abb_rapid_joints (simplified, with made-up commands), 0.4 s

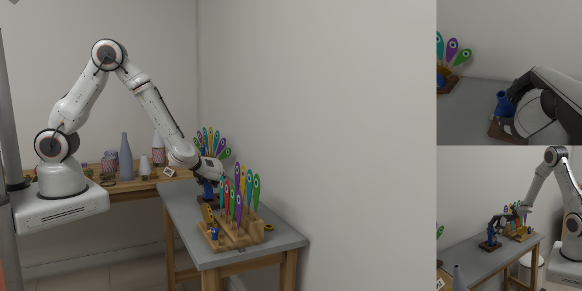R joints 36 28 124 -61 -47 95, 608 -154 118, 30 54 -79, 91 -41 6, 33, tips 21 39 176, 34 94 178, 9 94 178, -14 61 80, -31 59 72. Torso joints 542. Base. Camera -216 -1137 578, 66 72 -23, 74 -67 0
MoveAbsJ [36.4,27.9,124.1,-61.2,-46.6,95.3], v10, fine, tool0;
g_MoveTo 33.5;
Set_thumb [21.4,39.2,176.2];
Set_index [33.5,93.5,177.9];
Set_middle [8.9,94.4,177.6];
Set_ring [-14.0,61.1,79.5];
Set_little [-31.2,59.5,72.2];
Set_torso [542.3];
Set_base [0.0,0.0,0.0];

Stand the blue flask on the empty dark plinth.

MoveAbsJ [36.6,28.4,123.9,-61.2,-47.1,95.4], v10, fine, tool0;
g_MoveTo 18.6;
Set_thumb [25.5,77.7,162.9];
Set_index [30.5,73.4,171.7];
Set_middle [8.1,75.4,170.4];
Set_ring [-14.2,61.4,79.2];
Set_little [-30.7,59.5,72.3];
